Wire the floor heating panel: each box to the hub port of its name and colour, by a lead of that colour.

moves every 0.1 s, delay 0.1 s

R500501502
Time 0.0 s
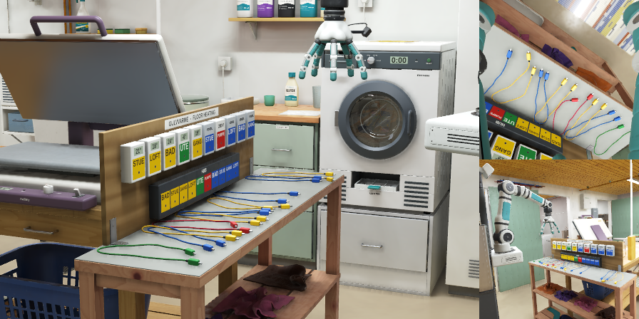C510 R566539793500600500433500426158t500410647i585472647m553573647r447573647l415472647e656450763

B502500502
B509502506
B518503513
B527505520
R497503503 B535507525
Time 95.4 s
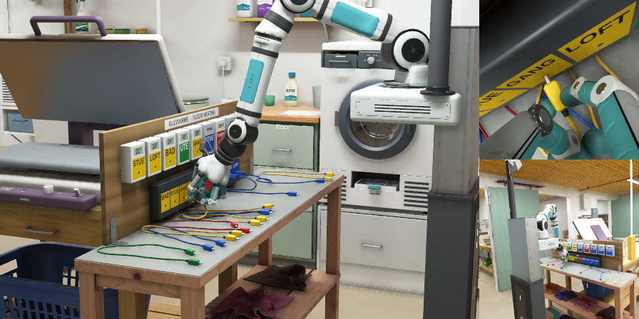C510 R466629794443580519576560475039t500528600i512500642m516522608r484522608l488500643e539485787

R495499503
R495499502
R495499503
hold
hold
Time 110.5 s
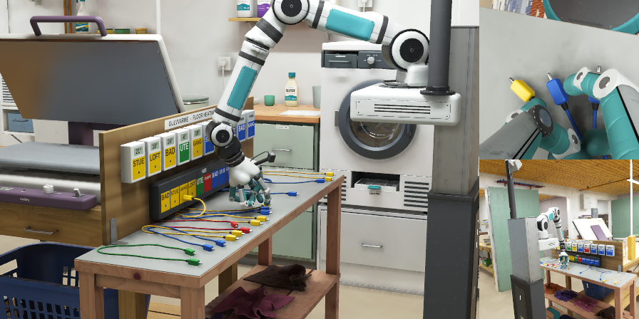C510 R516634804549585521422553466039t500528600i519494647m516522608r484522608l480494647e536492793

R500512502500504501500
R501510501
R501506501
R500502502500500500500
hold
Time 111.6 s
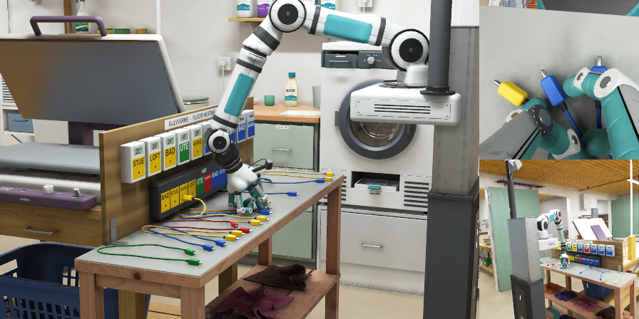C510 R515639805550585519420553471039t500528600i518494646m516522608r484522608l481493647e534498795

Ri489503496l501501499
Ri484504489l508503499
Ri484503489l516505490
Ri489501492l517506489
Ri491498494
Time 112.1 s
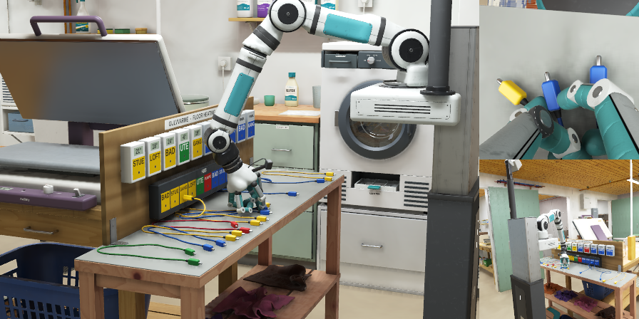C510 R515639805550585519420553471039t500528600i508501641m516522608r484522608l484494647e534497795

Ri490497494l515506489
Ri490496494
Ri490496495l515506490
hold
hold
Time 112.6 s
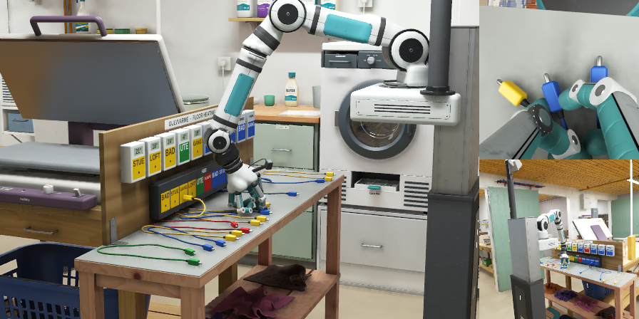C510 R515639805550585519420553471039t500528600i509501641m516522608r484522608l485496645e534498795

R498498502499502502500
R493495505498505505500
R494496505
R498498502500502502500
hold
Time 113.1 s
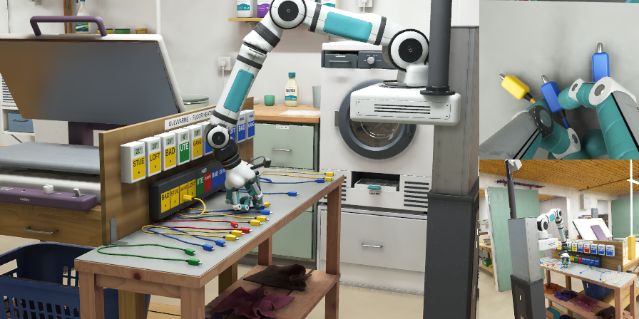C510 R513638806547587515417549473039t500528600i509500642m516522608r484522608l485497645e534495797

R501500500
hold
R498497503499505503500
R493492505498512507500
R491488507498517509500
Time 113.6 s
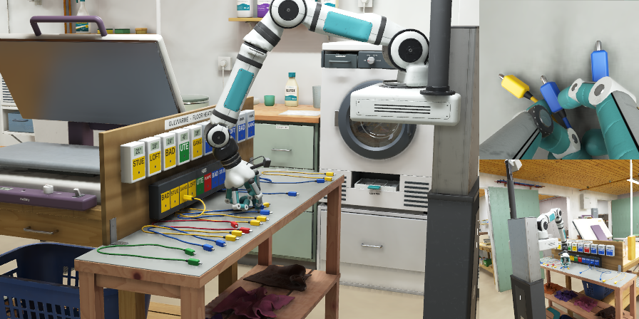C510 R512637806545588513415547476039t500528601i509499642m516522608r484522608l485498645e535494798

R490486508499518508500
R490485508500519507500
R490485507500519506500
R491484507501519506500
R492483508501519505500
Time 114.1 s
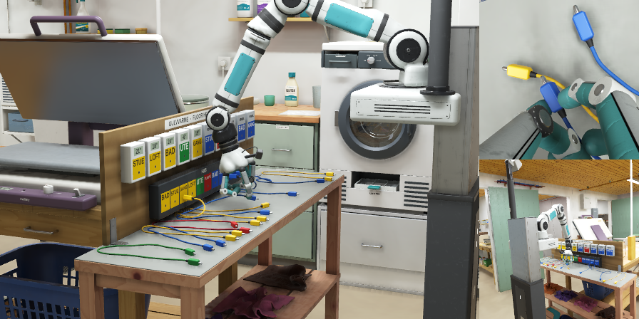C510 R506630809535594499406535506039t500528600i509499642m516522608r484522608l485498645e539485805

R493482510501519504500
R493483511501519504500
R494483511502519503500
R496483511502519502500
R497484512501519502500
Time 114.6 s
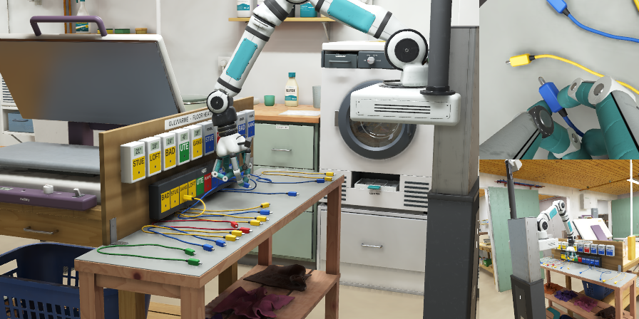C510 R502621814525596491412527539039t500528601i509498642m516522608r484522608l484498645e543477810

R497485513501519501500
R498487513501519501500
R499488513501519501500
R501490514501520500500
R502492514501520500500
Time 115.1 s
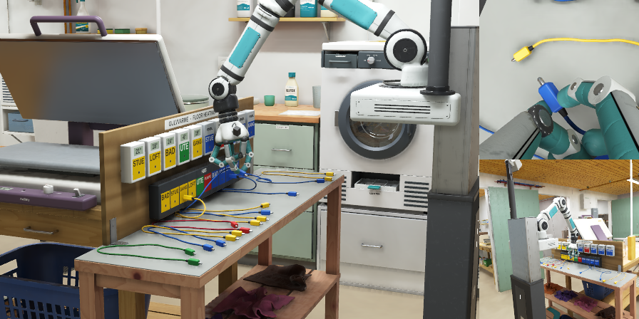C510 R499613820519597485431524568039t500528600i509498642m516522608r484522608l484499645e548472815

R503495514500519500500
R504498514500519499500
R505499515500520499500
R506500514499520499500
R507500514499519499500
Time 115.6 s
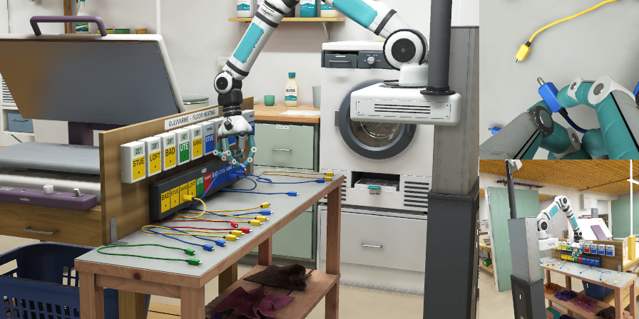C510 R500610828514597480460524589039t500528600i509498642m516522608r484522608l484499645e551469820

R507501514499519499500
R508501514498519500500
R508501514498519500500
R508501514498519500500
R508502514498520499500
